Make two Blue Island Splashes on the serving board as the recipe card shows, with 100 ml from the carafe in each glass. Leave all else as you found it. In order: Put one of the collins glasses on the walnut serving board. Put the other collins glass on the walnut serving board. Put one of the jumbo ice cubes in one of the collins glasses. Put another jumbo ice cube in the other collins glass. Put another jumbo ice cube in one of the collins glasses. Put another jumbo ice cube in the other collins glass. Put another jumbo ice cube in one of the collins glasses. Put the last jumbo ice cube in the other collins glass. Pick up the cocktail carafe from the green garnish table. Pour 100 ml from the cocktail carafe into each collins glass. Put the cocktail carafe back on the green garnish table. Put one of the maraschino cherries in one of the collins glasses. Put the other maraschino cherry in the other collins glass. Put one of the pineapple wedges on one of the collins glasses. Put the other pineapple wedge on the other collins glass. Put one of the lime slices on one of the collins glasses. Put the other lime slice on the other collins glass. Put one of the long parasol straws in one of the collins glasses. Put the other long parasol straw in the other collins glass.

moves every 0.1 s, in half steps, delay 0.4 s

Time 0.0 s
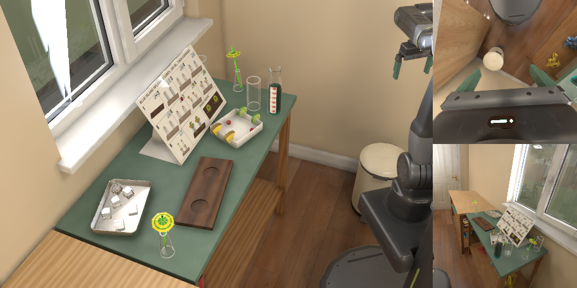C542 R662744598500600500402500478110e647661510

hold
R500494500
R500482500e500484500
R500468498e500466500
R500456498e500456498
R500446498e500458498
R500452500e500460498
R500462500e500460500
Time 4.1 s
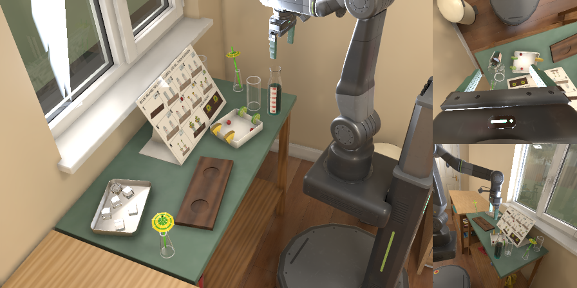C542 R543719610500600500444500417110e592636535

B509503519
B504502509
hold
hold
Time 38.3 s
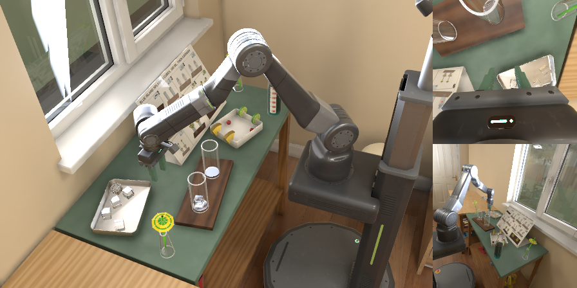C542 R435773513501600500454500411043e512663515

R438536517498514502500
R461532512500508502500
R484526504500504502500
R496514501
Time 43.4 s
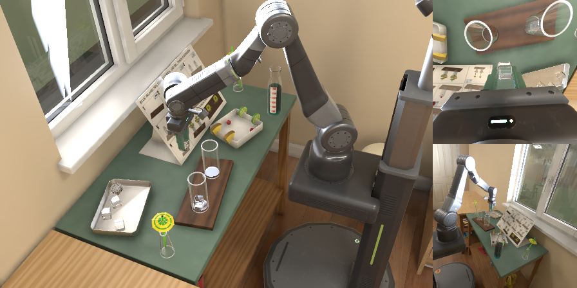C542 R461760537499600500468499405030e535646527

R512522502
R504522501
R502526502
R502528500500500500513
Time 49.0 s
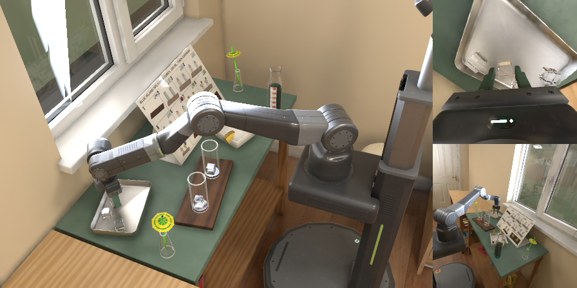C542 R395801511500600500550500413043e482708511

hold
R502496502500500500497
hold
R502498500498500500497
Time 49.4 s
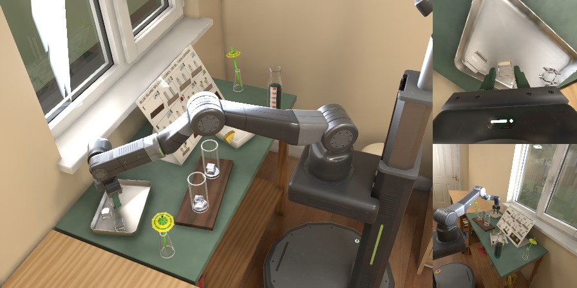C542 R395801511500600500550500413040e482708511

R502498500
R502498502500500500497
hold
R504494499500500500497
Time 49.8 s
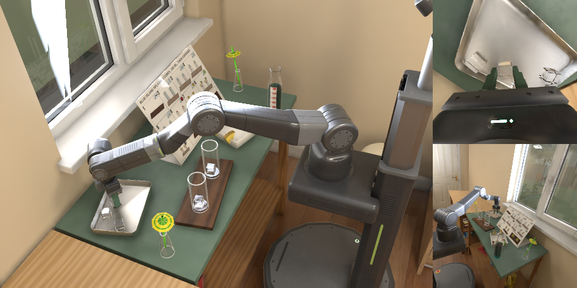C542 R395801511500600500550500413034e482708511

R504480499
R504464501500502500497
R512454500500504500500
R528450498500508500500
R552446496500514500500
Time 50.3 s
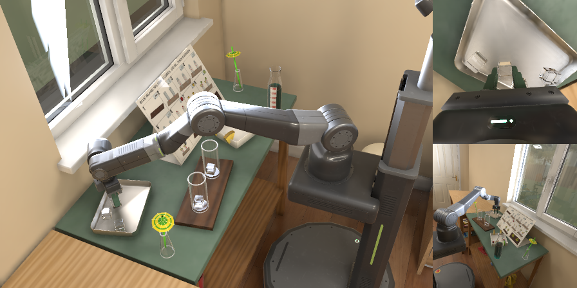C542 R395801511500600500550500413030e482708511

R572444495500522500500
R586442493500526500500
R592440492500528500500
R594440492500528500500
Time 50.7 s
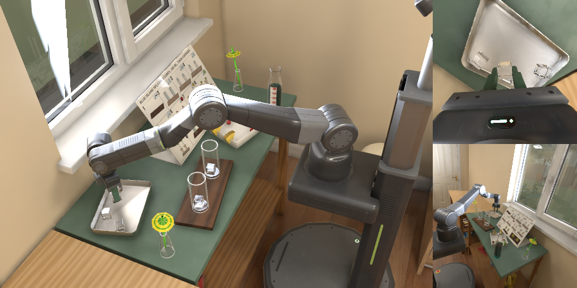C542 R397793511500600500548500412030e485700511

R596442492500528500500
R596444492500528498500
R596444492500530498500
R596444494500530498500
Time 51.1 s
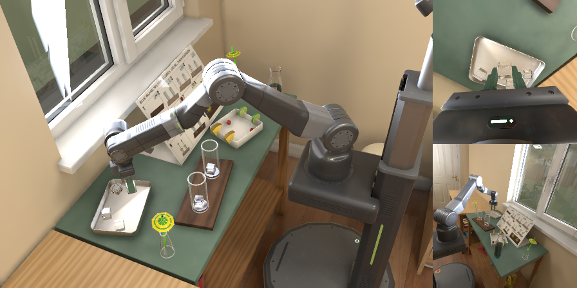C542 R415780509499600500530500405030e498678511

R598448493500528498500
R602458491500526500500
R602470491500526500500
R592484492500524498500
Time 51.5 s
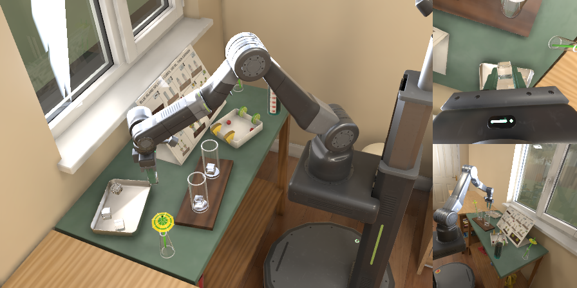C542 R436768507499600500508500400030e515661512

R576500495500520498500
R552512496500512498500
R530518497500506498500
R512520498
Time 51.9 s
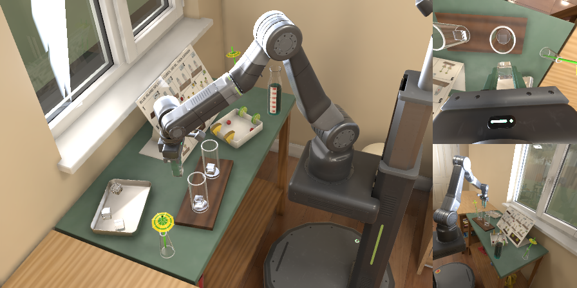C542 R458759505499600500487500401030e534648514

R504520501
R500524502
R502528502500500500513
R502520502
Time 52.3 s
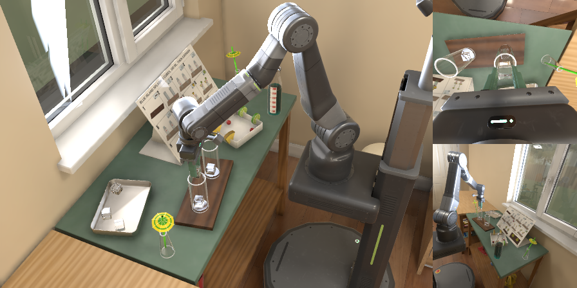C542 R470761504500600500477500403030e542645515

hold
hold
hold
hold
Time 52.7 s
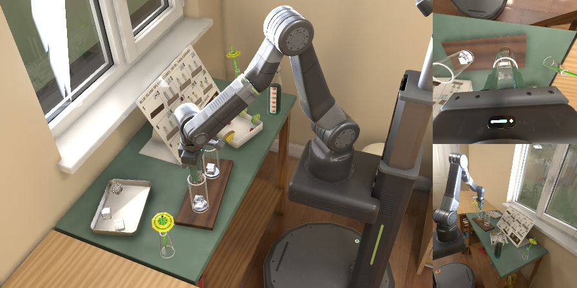C542 R470766504500600500476500403030e538646513

hold
R500486500
R496472499500502502500
R479472497500508502500
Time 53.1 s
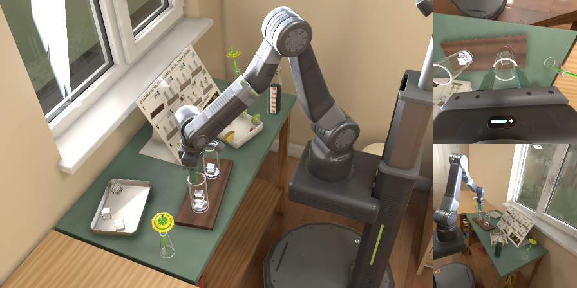C542 R470767504500600500476500403043e538647513

R459480494500516500500
R436492489500526498500
R421500484500532500500
R414512481500536500500
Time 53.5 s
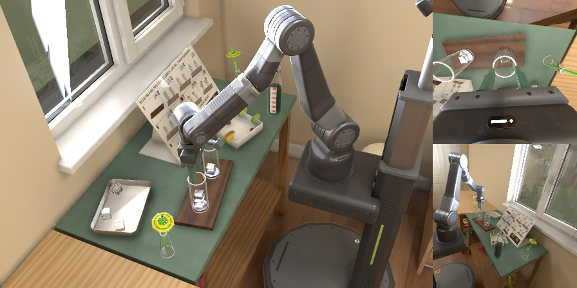C542 R469764503499600500475500403043e539646514

R416522478500538500500
R418530478500538502500
R422534479498538502500
R424536479498538502500
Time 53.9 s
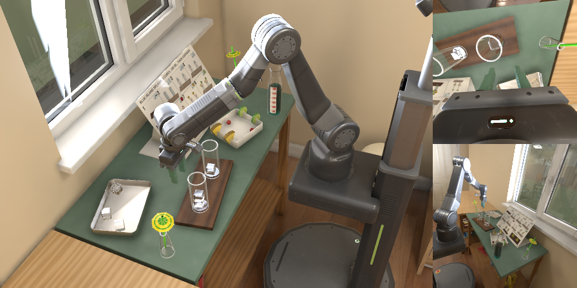C542 R454763500500600500456500410043e531650511

R424538479500538502500
R426540477500538502500
R426540477500538502500
R426538477498538502500
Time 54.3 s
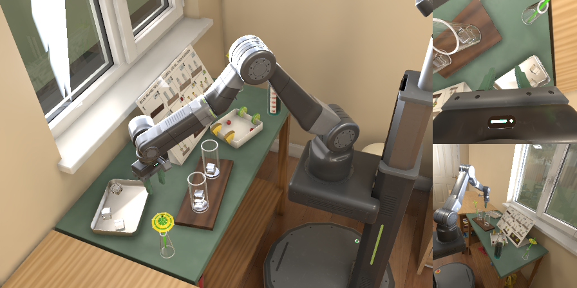C542 R435770495501600500431500427043e516662507

R428538479498536502500
R436538481500534500500
R447538482500528500500
R466534489500518502500
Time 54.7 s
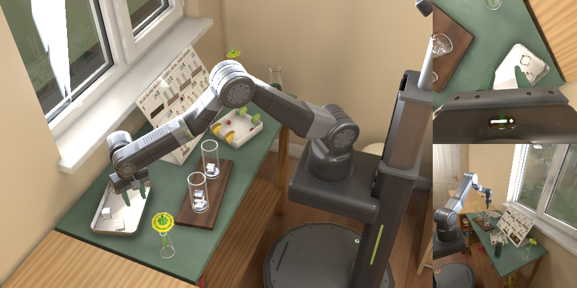C542 R418779490500600501413501450043e502677502

R485526496498508502500
R496514499498504502500
hold
R502500500
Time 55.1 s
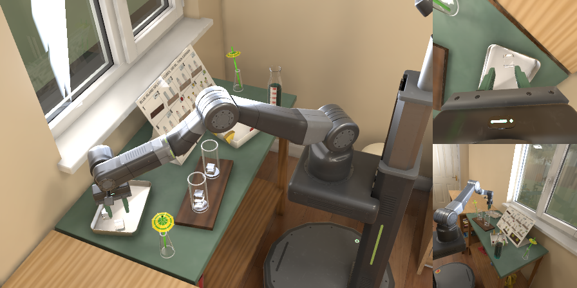C542 R404788486501600500404501472043e491695499

hold
hold
hold
R502506500
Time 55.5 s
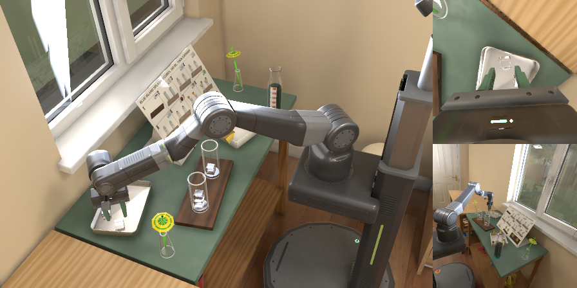C542 R403791485500600500403500475043e489699498

R502518500
R502530500
R502536500
R502532502
R502520502
R502510502
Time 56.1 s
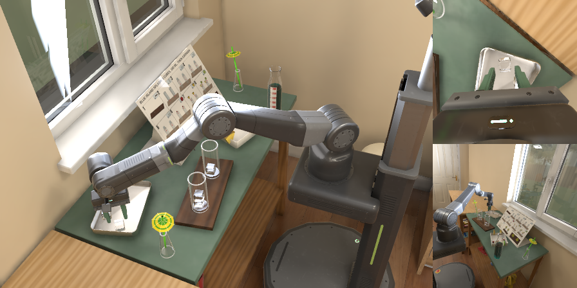C542 R403793485500600500403500475043e488700498

R502502500500500500497
hold
R502498502
R502500502
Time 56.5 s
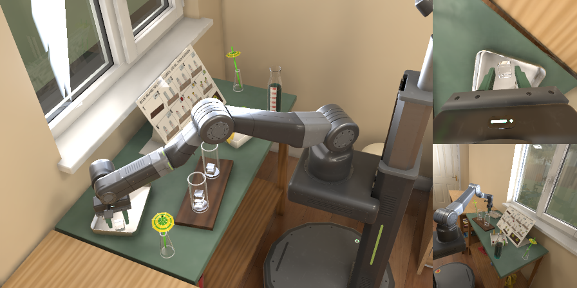C542 R403800485500600500403500475043e487704498

hold
R502498500500500500497
hold
R504496501500500500497
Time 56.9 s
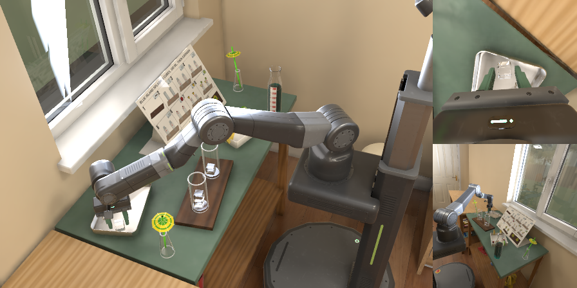C542 R403801485500600500403500475040e487704497

hold
R502498502500500502497
hold
R502498500500500500497
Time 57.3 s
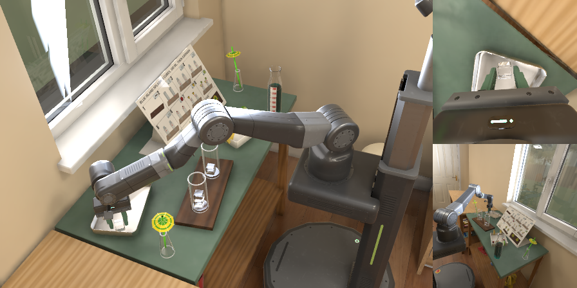C542 R403801485500600500403500475034e487705497

hold
R502498502500500500497
R502496502
R502496502500500500497
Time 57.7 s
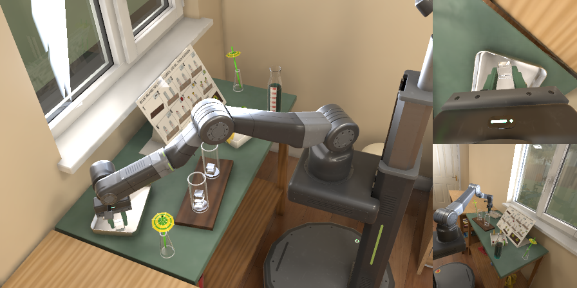C542 R403801485500600500403500475031e487704497

R502488500
R502474500
R507462503
R516456510500502500500
R530454524500506500500
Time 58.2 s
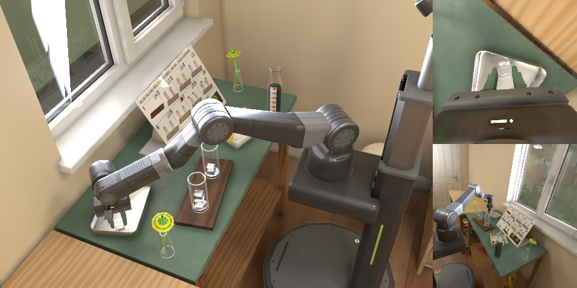C542 R403801485500600500403500475030e487704497

R548454537500508500500
R564454549500512500500
R573454556500514500500
R576452559500514500500
